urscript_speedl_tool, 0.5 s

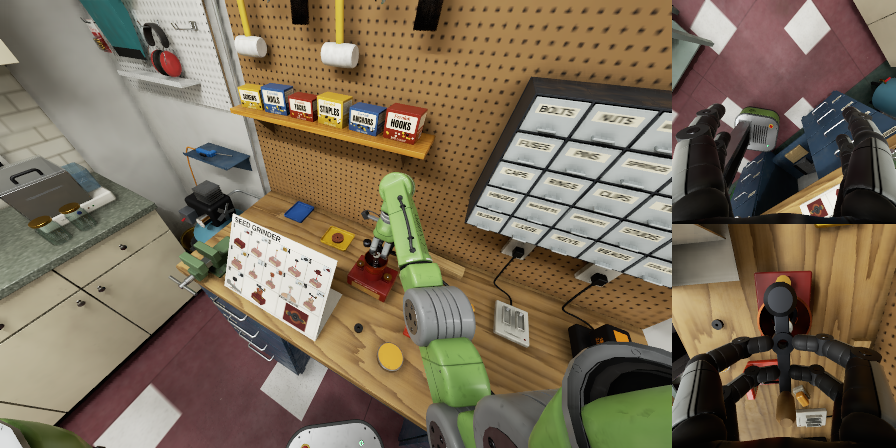R 157 595 478, 0 100 0, 53 0 85, 17, tips 18 -17 131, 18 16 130, -18 12 130, -18 -12 130. L -677 547 -3, 0 100 0, -25 0 97, 126, tips 18 74 147, 18 -74 147, -18 -74 147, -18 74 147. Base. Head -6 44. Camera 804, 0 70 71, 100 0 0

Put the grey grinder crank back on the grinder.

speedl(in_tool([0.003, 0.001, 0.008, -0.01, 0.21, 0.05]), a=5) # right
rq_move(250) # right
set_thumb([0.000, 0.000, 0.000]) # right
set_index([0.000, 0.000, 0.000]) # right
set_middle([0.000, 0.000, 0.000]) # right
set_ring([0.000, 0.000, 0.000]) # right
speedl(in_tool([0.000, 0.000, 0.000, 0.00, 0.00, 0.00]), a=5) # left
rq_move(0) # left
set_thumb([0.000, 0.000, 0.000]) # left
set_index([0.000, 0.000, 0.000]) # left
set_middle([0.000, 0.000, 0.000]) # left
set_ring([0.000, 0.000, 0.000]) # left
set_base([0.000, 0.000, 0.000])
set_head([0.00, 0.00])
